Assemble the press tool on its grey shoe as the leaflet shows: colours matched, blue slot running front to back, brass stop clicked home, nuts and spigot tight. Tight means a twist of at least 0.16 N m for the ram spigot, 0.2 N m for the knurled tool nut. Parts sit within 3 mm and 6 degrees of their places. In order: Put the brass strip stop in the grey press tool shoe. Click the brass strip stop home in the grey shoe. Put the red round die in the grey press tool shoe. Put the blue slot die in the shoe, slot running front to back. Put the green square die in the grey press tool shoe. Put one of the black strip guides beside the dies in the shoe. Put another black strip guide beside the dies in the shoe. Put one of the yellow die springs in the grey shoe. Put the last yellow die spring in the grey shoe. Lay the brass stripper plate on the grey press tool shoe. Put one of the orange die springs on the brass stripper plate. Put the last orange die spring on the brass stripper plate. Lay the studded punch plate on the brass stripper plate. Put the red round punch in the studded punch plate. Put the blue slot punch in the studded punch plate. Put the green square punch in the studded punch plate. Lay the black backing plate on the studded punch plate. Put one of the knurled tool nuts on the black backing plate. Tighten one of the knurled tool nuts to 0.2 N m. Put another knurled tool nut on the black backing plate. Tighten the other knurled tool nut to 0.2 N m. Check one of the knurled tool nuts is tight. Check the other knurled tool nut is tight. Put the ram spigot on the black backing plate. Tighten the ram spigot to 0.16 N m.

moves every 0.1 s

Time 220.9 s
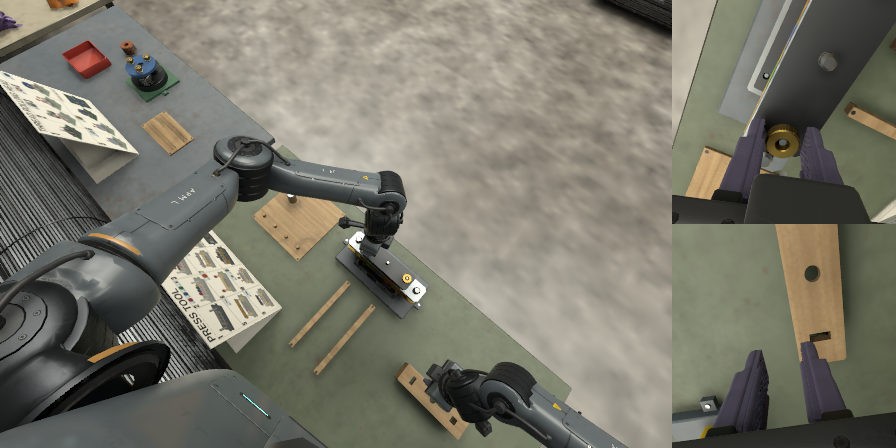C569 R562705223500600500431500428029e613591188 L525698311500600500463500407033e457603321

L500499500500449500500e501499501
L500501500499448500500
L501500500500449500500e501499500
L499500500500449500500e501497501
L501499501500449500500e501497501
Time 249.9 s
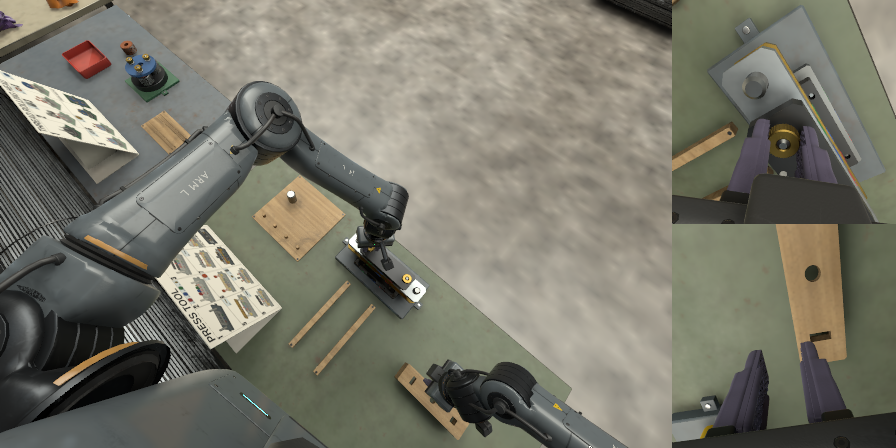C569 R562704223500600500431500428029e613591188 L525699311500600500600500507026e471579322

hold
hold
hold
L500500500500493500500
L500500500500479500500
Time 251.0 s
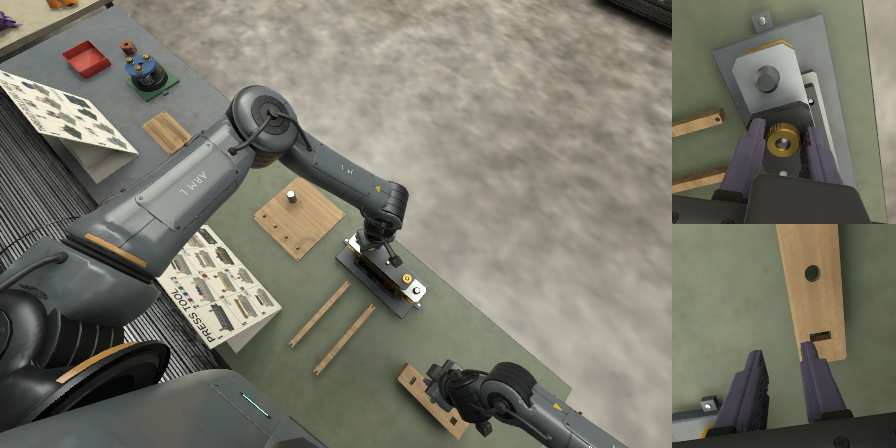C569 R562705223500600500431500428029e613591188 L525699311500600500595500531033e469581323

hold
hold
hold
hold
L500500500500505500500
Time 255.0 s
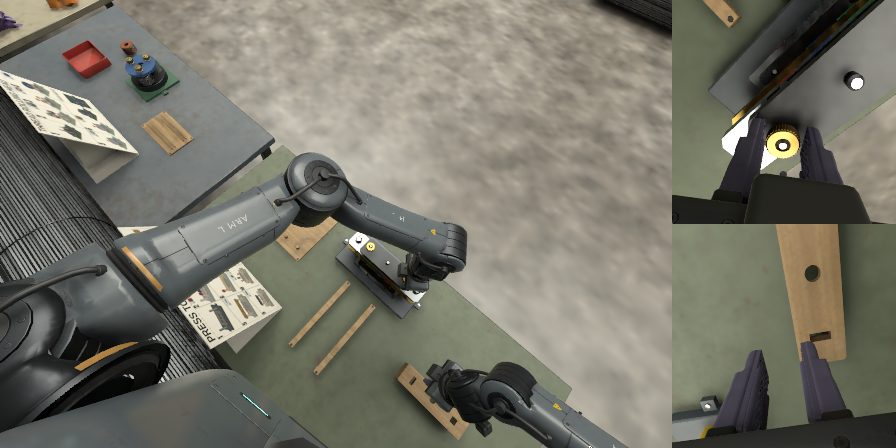C569 R562705223500600500431500428029e613591188 L550699287500600501513500599033e488595304

hold
hold
L500500500500498500500
L500500500500486500500
L500500500500474500500
L500500500500469500500
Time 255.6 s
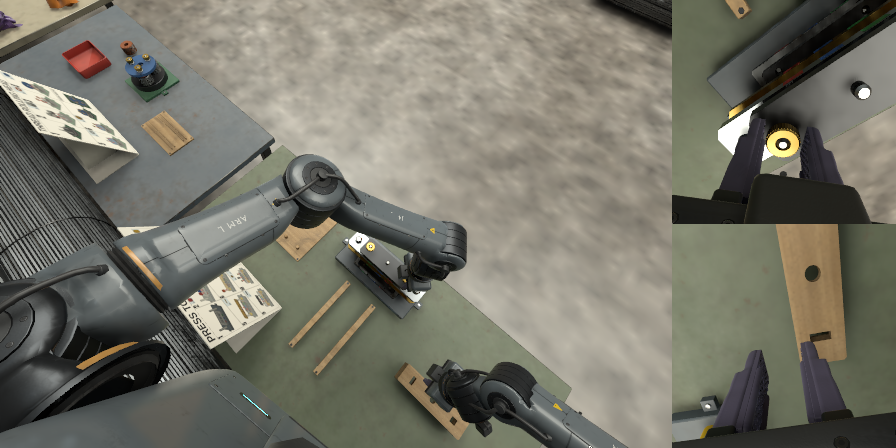C569 R562704223500600500431500428029e613591188 L550699287500600500493500600033e487596304

L500500500500470500500
L500500500500481499500
hold
hold
L500500500500500500467
hold
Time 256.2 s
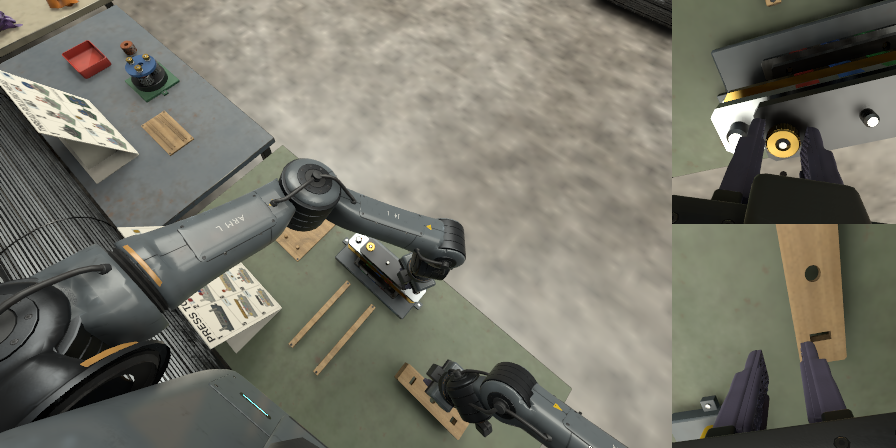C569 R562704223500600500431500428029e613591188 L550699287500600500464500593033e486599304

hold
hold
hold
hold
L500500500500504501500
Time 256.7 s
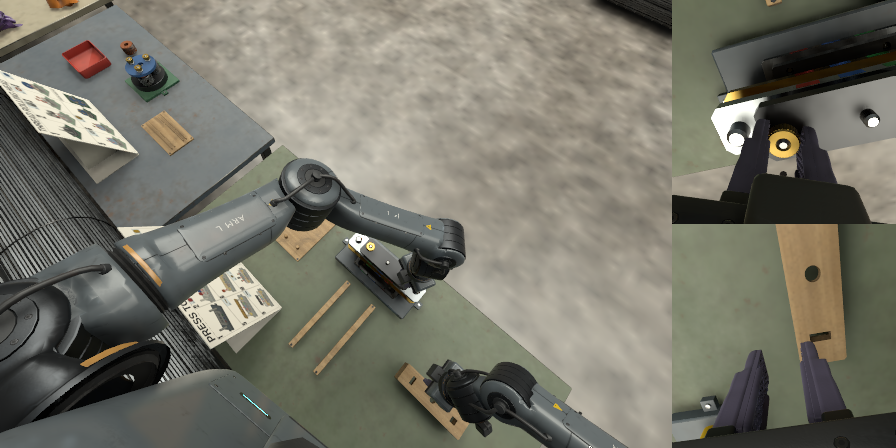C569 R562704223500600500431500428029e613591188 L550699287500600500465500594026e486599304

L500500500500520500500
L500500500500537500500
L500500500500545500500
L500500500500546500500
L500500500500546500500
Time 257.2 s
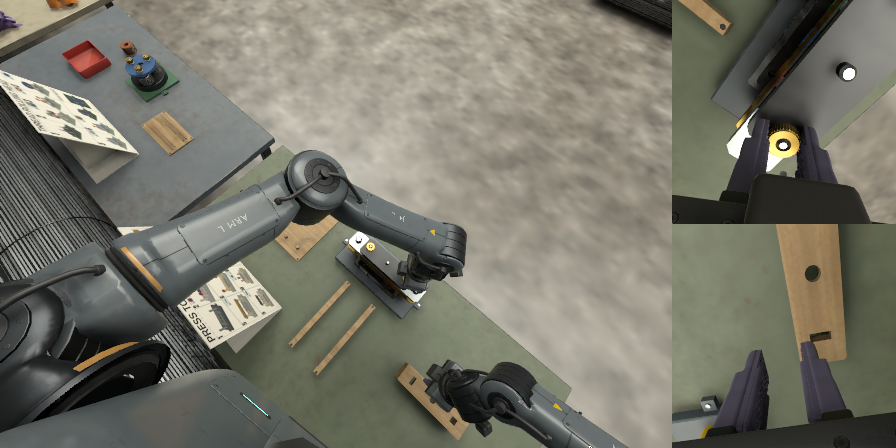C569 R562705223500600500431500428029e613591188 L550699287500600500534500594026e488594305

L500500500500547500500
L500500500500547500500
L500500500500546500500
L500500500500547500500
L500500500500543500500
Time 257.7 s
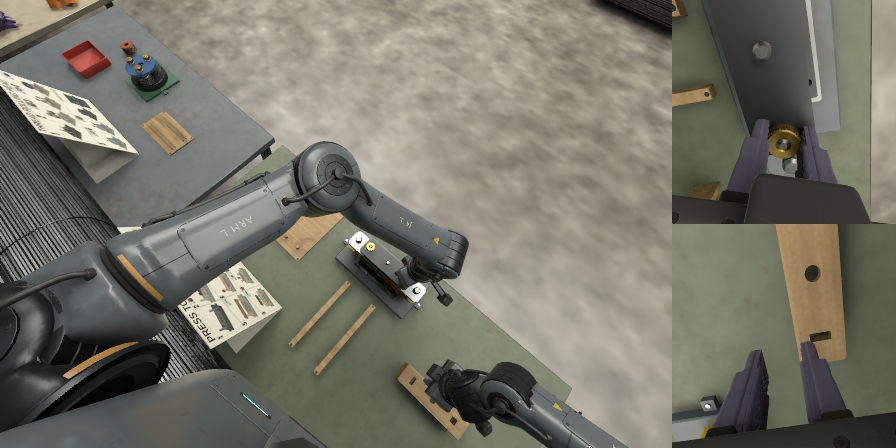C569 R562705223500600500431500428029e613591188 L550699287500600500591500542026e492586303

L500500501500527500500
hold
L501499500500502500500
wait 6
L501498500500501500510
L501498500500501500507
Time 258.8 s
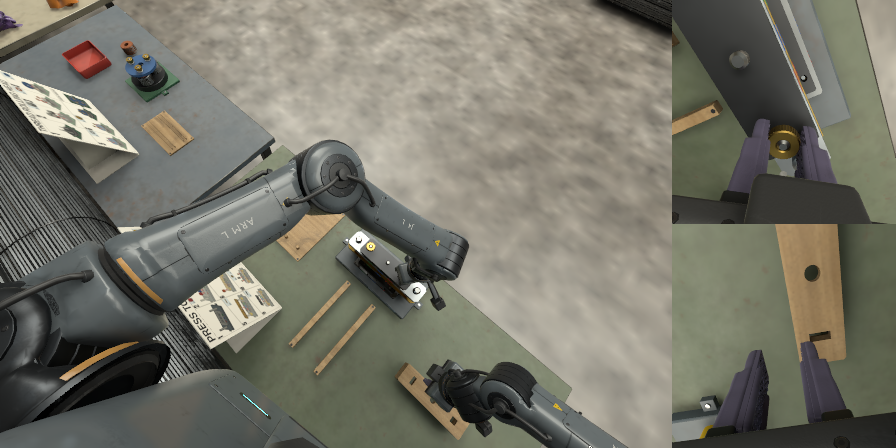C569 R562704223500600500431500428029e613591188 L550699287500600500598500519026e494584303

hold
hold
L500500500500500500500
hold
L500495500500499500500
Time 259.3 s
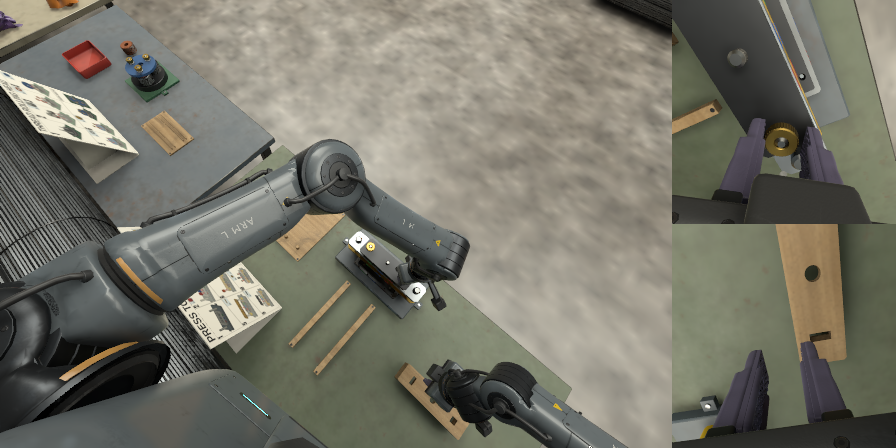C569 R562705223500600500431500428029e613591187 L550699287500600500598500519033e494584303

L500485500500498500500
L499480501500493500500
L497481502500487500500
L495485504500484500500
L493490507500483500500
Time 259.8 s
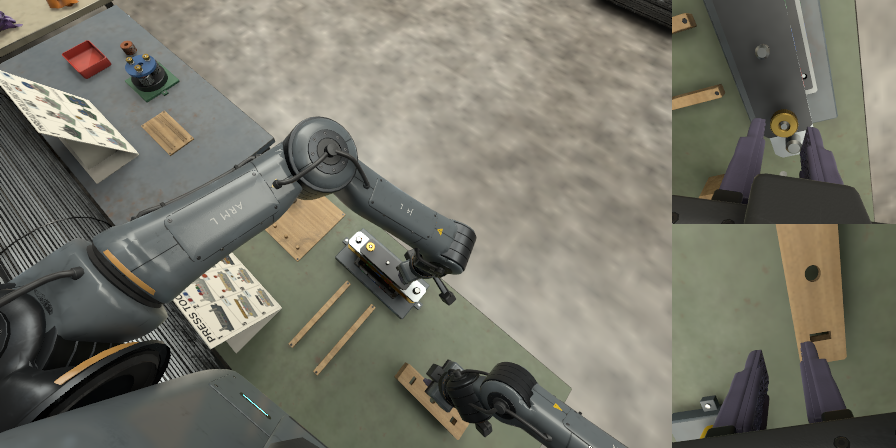C569 R562705223500600500431500428029e613591187 L549689288500600500592499538033e491579307

L490496510500482500500
L487500512500482500500
L485502514500483500500
L484503514499483500500
L484504514500483500500
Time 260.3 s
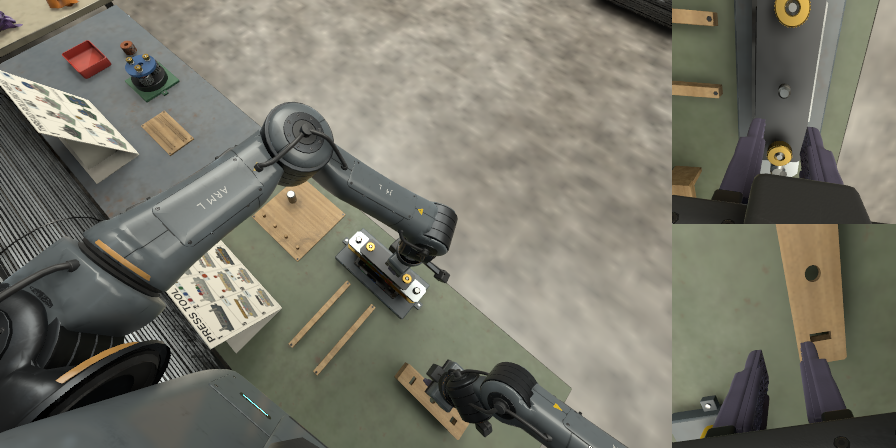C569 R562704223500600500431500428029e613591187 L541690296501600500574500567033e483580314

L484504514500483501500
L485504515500483500500
L485503515500483500500
L484504514500483500500
L485504514500482500500
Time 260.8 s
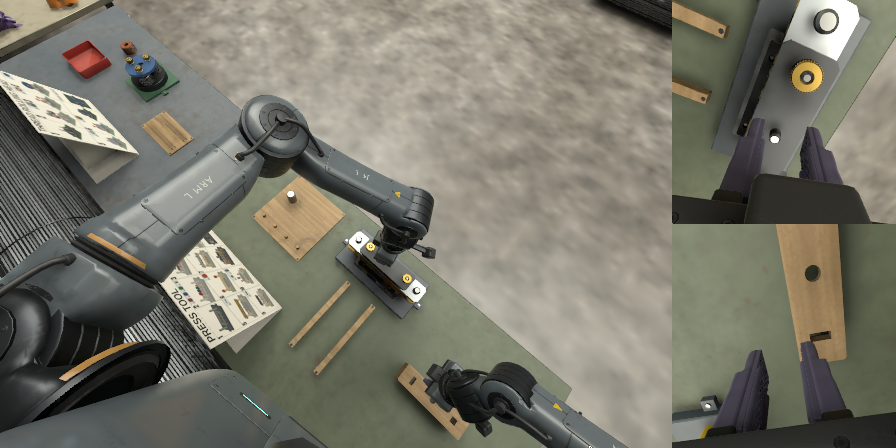C569 R562704223500600500431500428029e613591187 L533692304500600500549500587033e473583320

L485504515500482500500
L485503515500483500500
L485505514500484500500
L487507511500484500500
L492510507500488500500
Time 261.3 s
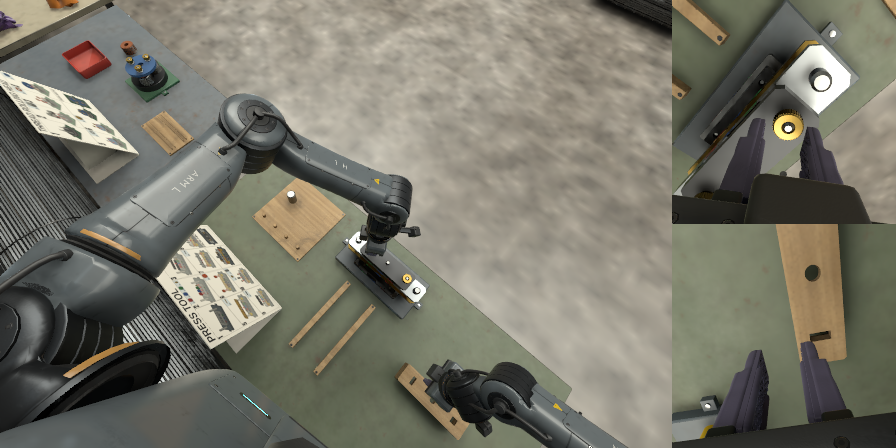C569 R562705223500600500431500428029e613591187 L525695311500600500519500598033e465586324

L497514504500494500500
L500513501
L500507499
hold
L500500501
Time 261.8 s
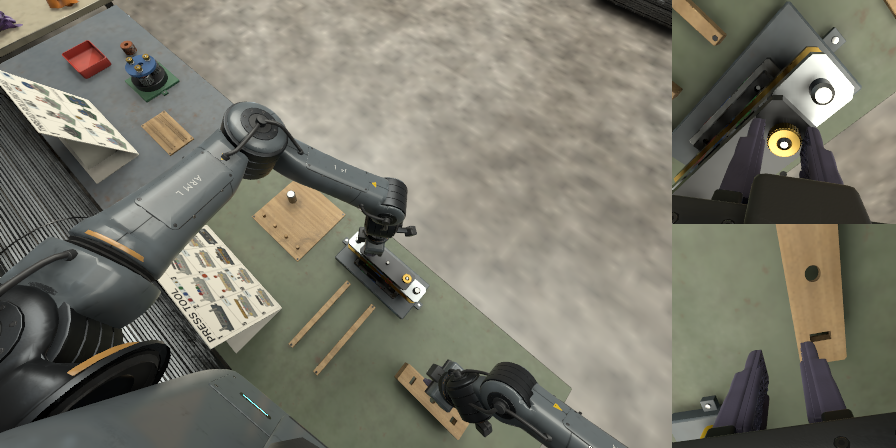C569 R562705223500600500431500428029e613591188 L525699311500600500516500599033e464589323

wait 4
L499501500
hold
hold
hold
L500500500500500500467
hold
hold
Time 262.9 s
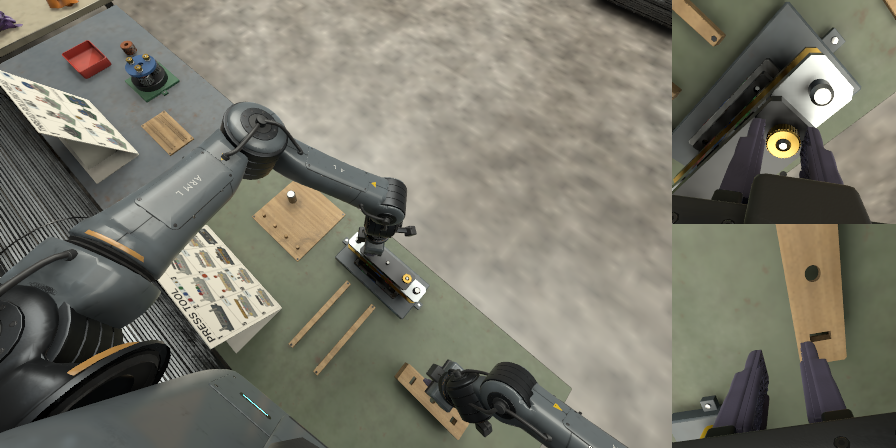C569 R562705223500600500431500428029e613591188 L525699311500600500516500599033e464589323

hold
hold
hold
hold
hold
L500500500500510500500
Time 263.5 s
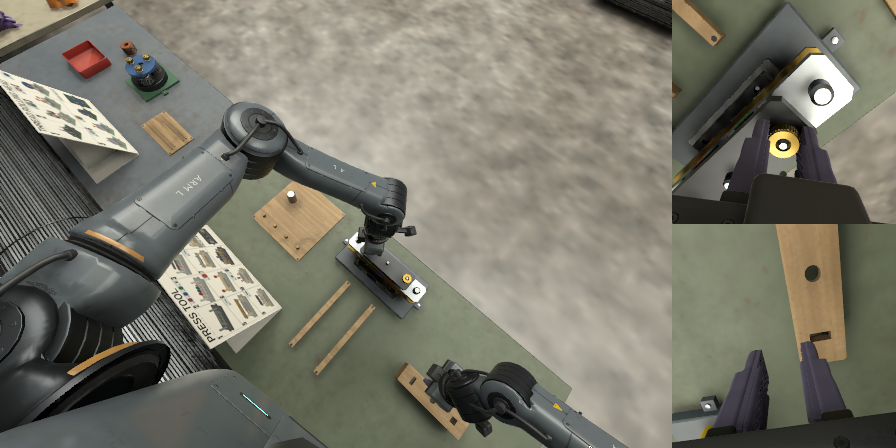C569 R562705223500600500431500428029e613591188 L525699311500600500516500599026e464589323

L500500500500529500500
L500500500500542500500
L500500500500547500500
L500499500500547500500
L500499500500546500500e507490499
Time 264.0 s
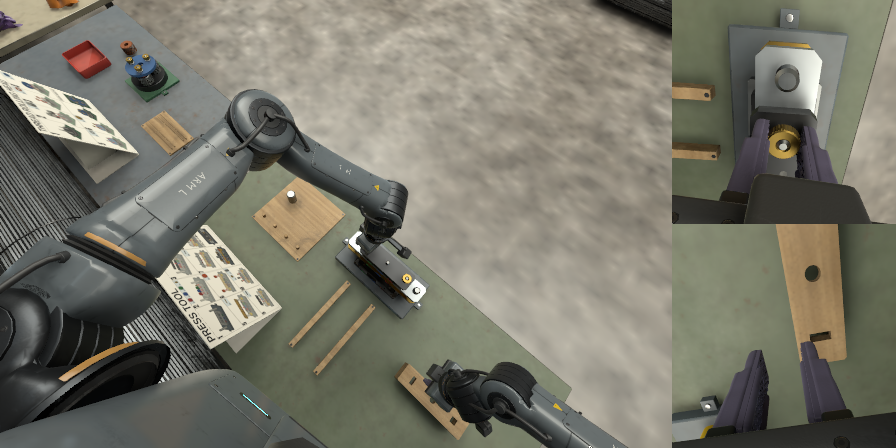C569 R562705223500600500431500428029e613591188 L525699311500600500577500564026e468583323

L500499500500536500500
L500500500500518500500
hold
hold
L500500500500501500510
L500500500500501500507
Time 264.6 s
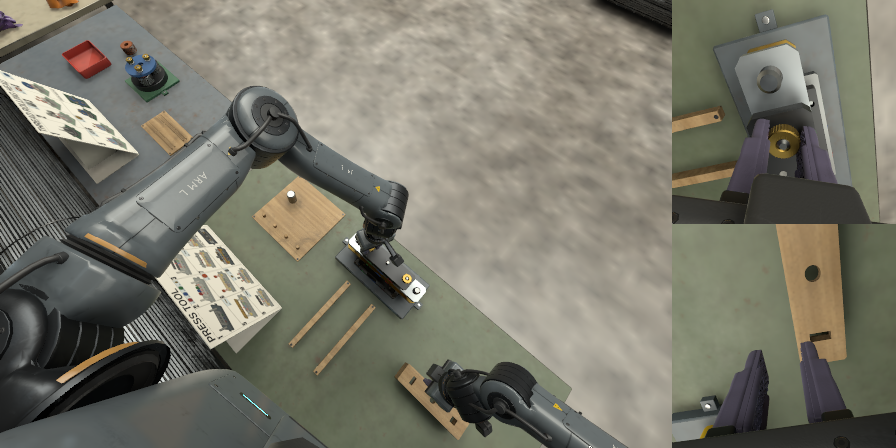C569 R562704223500600500431500428029e613591188 L525699311500600500593500536026e469581323

hold
hold
hold
L500500500500500500500
L500498500
L498489501500498500500
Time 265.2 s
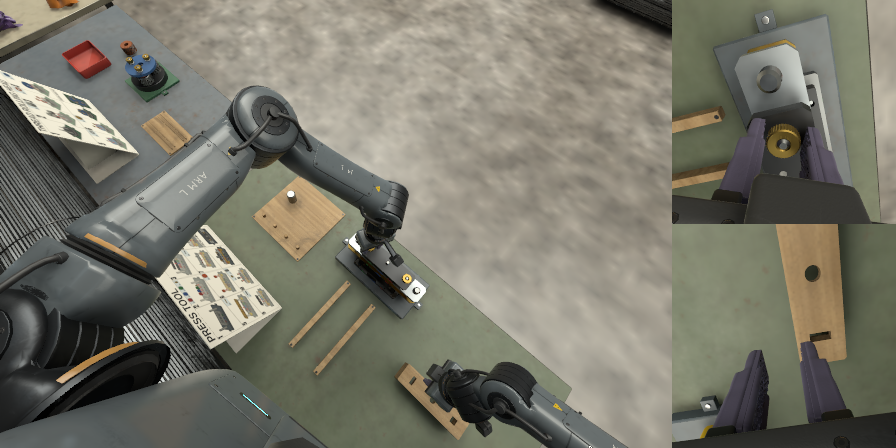C569 R562704223500600500431500428029e613591188 L525699311500600500594500535033e469581323

L495480504500495500515
L484484514500489500500
L473493522500484500500
L467503526500482500500
L468509526500481500500
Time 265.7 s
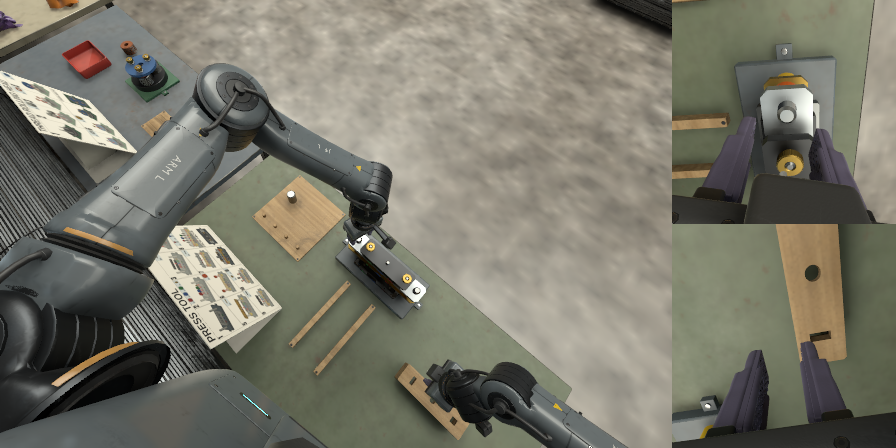C569 R562705223500600500431500428029e613591187 L514693320500600500583499555048e457577329

L469512525500481500500
L469512525500482500500
L468512526500482500500
L468512526500482500500
L469512526500482500500
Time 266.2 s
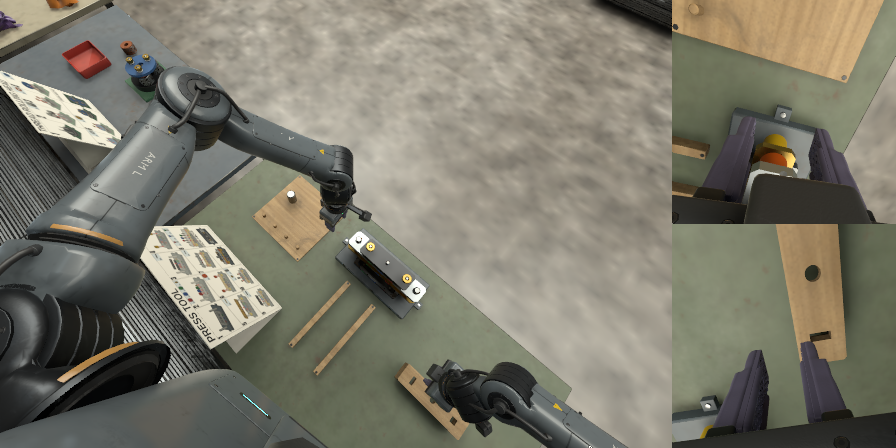C569 R562704223500600500431500428029e613591187 L497700334500600500559500581048e441581332

L469512526500482500500
L468512525500481500500
L469512525500481500500
L469512525500482500500
L469511526500482500500
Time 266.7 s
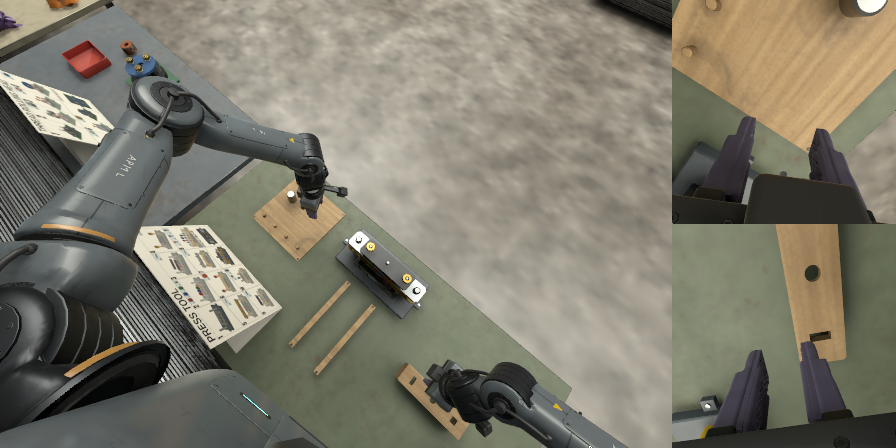C569 R562704223500600500431500428029e613591187 L480707348500600500527500596048e429585332

L468510526500482500500
L468509526500482500500
L468506526501482500500
L468504526501482500500
L472503523500485500500
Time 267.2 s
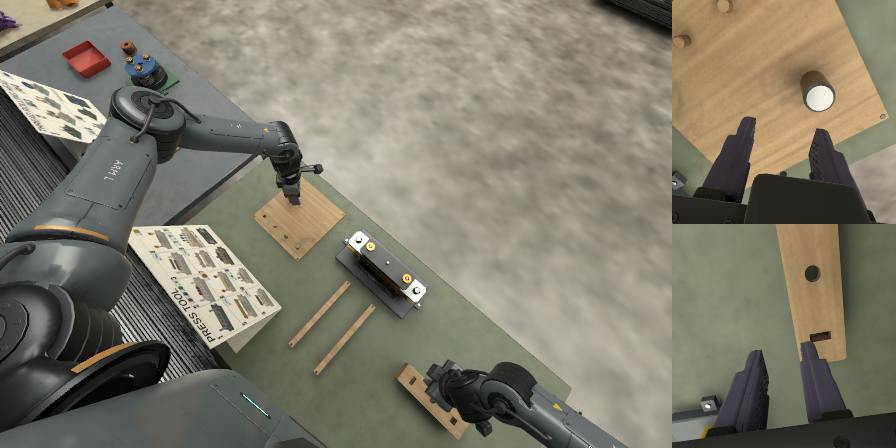C569 R562704223500600500431500428029e613591187 L464711361500600500496500600048e420588330

L479501518500488500500
L489500510500493500500
L496500503
hold
hold
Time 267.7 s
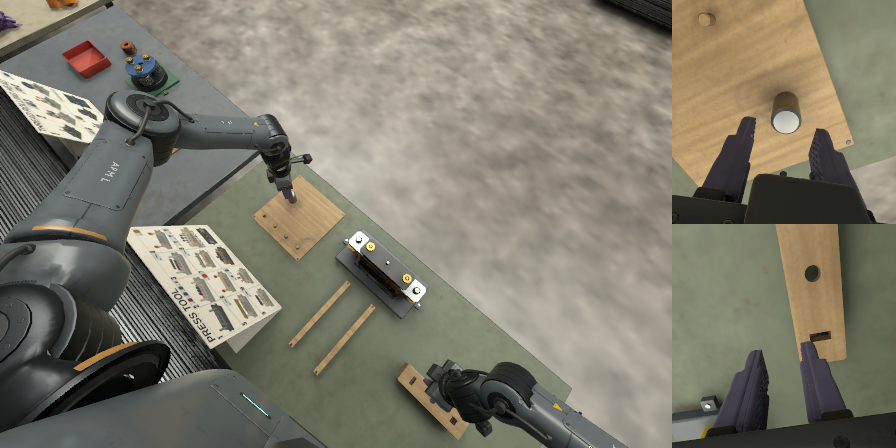C569 R562704223500600500431500428029e613591187 L456711368500600500481500598048e418589330

L501511501
L503521503
L503524502
L502522501
L500520501501500500500
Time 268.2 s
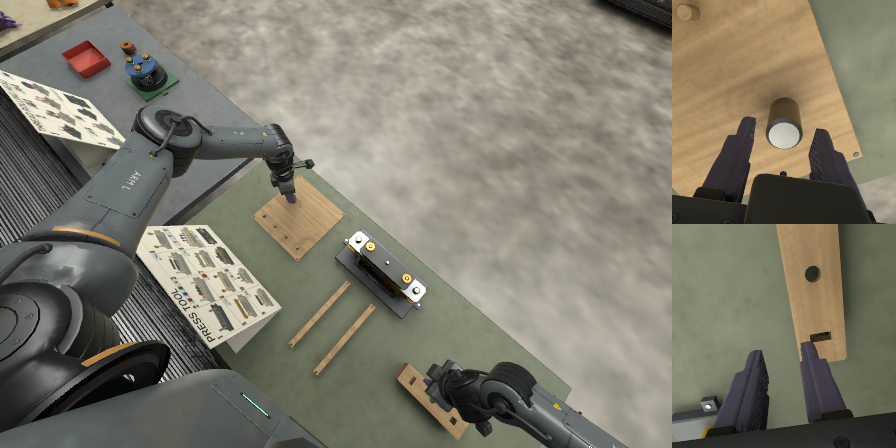C569 R562704223500600500431500428029e613591188 L457721368500600500481500598048e425597328

L500517500
L500510500
hold
hold
L500499501500500500460
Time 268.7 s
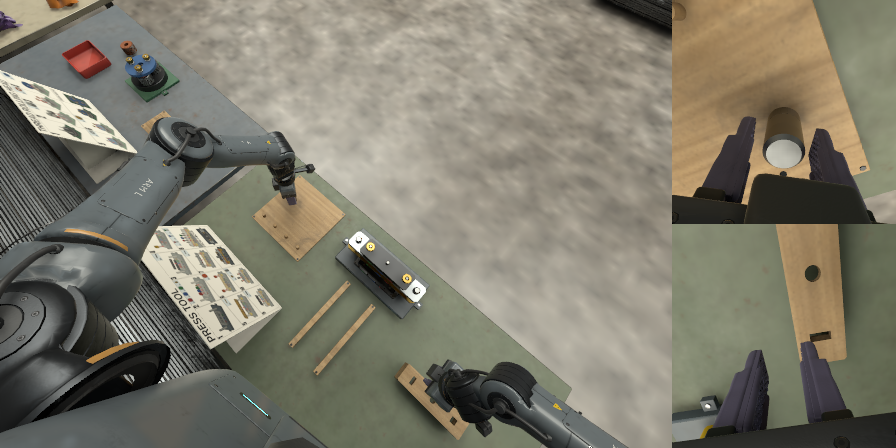C569 R562705223500600500431500428029e613591188 L457726368500600500481500598048e428600327

L500499500500500500460
L500500500500500500460
L500500500
L500500500500500500460
L500500500500500500468
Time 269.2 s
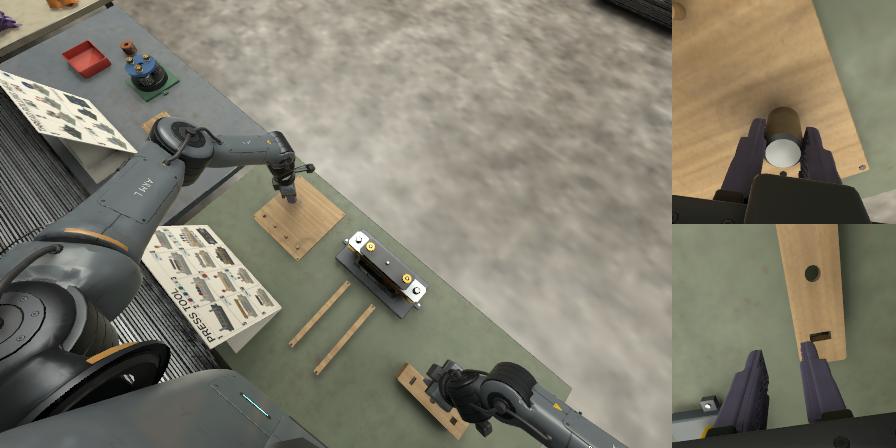C569 R562704223500600500431500428029e613591188 L457725369500600500481500598031e428600327

hold
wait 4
L508494492500495500500
L517489482500490500500
L525490474500485500500
L528494467500482500500
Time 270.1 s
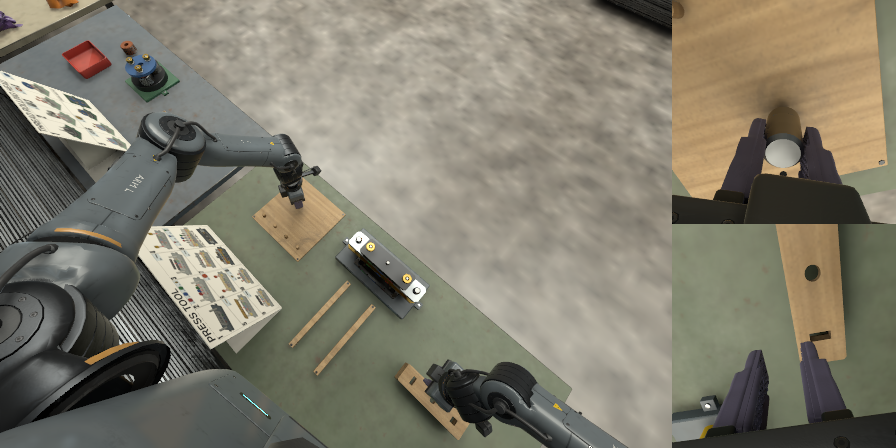C569 R562704223500600500431500428029e613591187 L465722360500600501464499593031e425598327

L527498462500482500500
L525499461500482500500
L524499461500481499500
L524499461499481499500e504505498
L523498460499481500500e507507497
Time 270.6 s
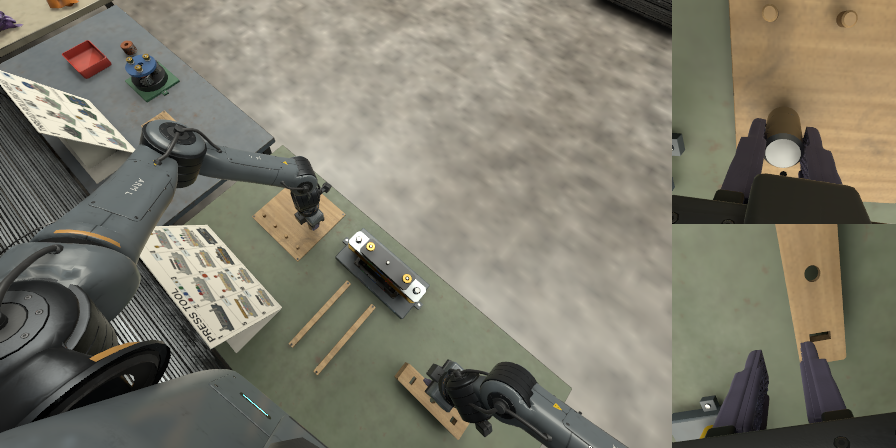C569 R562705223500600500431500428029e613591188 L479722338500600500434500575031e425601326

L523494461500481500500e506508497
L522490462500481500500
L522484464500482500500
L523477468500482500500
L522472471499481500500
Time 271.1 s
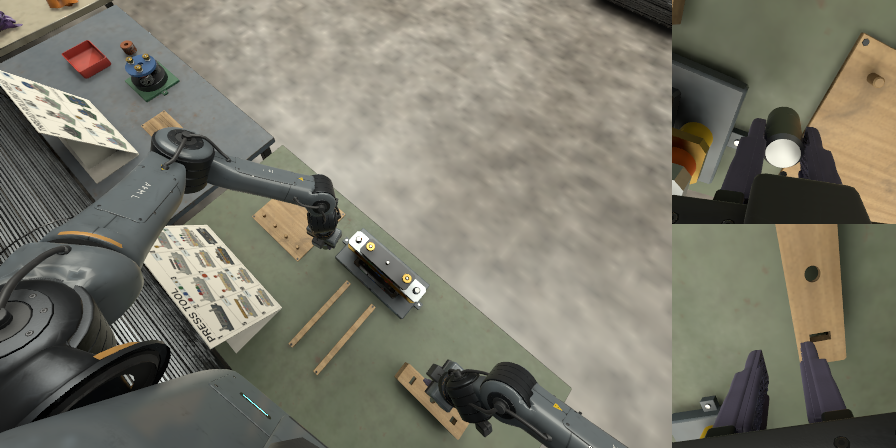C569 R562704223500600500431500428029e613591188 L491713318500600501412500547031e428604325

L522469474499481500500
L522468476500481500500
L525468477500481501500
L527469479500481501500e528492502
L532471481500481500500e536481505
